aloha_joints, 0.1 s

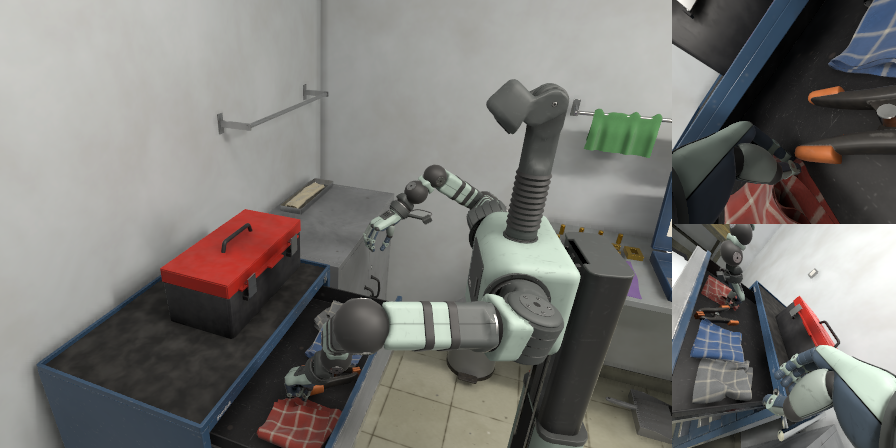R joints 147 110 62 138 72 -9 -86, 363 -306 1076, 17 12 -98, 80 56 21, 22, tips 13 22 104, 18 57 105, 3 56 105, -11 57 103. L joints 102 23 42 106 26 32 -33, 504 101 866, -1 0 -100, -96 27 1, 0, tips 13 -33 105, 14 -42 105, 5 -37 56, -9 -34 50. Torso joints 797. Base. Camera 302 894 1734, 14 -89 -44, -99 -16 2
[1.786, 0.402, 0.725, 1.854, 0.461, 0.560, -0.575, 0.00, 0.013, -0.033, 0.105, 0.014, -0.042, 0.105, 0.005, -0.037, 0.056, -0.009, -0.034, 0.050, 2.570, 1.914, 1.087, 2.412, 1.249, -0.150, -1.507, 0.27, 0.013, 0.022, 0.104, 0.018, 0.057, 0.105, 0.003, 0.056, 0.105, -0.011, 0.057, 0.103, 0.797, 0.000, 0.000, 0.000]

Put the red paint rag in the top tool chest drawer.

[1.787, 0.402, 0.725, 1.855, 0.461, 0.559, -0.574, 0.00, 0.015, -0.053, 0.097, 0.018, -0.024, 0.097, 0.005, -0.037, 0.053, -0.009, -0.035, 0.049, 2.570, 1.913, 1.086, 2.411, 1.249, -0.150, -1.506, 0.27, 0.013, 0.022, 0.104, 0.018, 0.057, 0.105, 0.003, 0.056, 0.105, -0.011, 0.056, 0.103, 0.797, 0.000, 0.000, 0.000]
